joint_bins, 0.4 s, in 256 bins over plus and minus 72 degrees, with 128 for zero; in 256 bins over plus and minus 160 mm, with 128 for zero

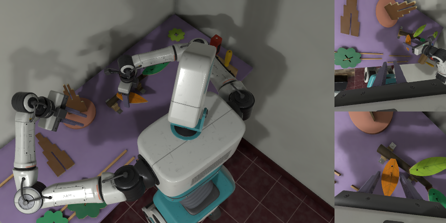R joints 84 15 -91 81 -96 85 -151, 491 -26 73, 1 2 -100, 62 -78 -1, 74. L joints 76 63 -44 104 -60 107 -99, 384 241 312, -10 -50 -86, 52 -76 39, 24. Torso joints 383. Base. Camera -269 353 1422, 38 -31 -87, -60 -80 2

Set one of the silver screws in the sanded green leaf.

134 129 132 130 133 134 129 147 128 128 128 128 128 128 128 47 128 128 128 128
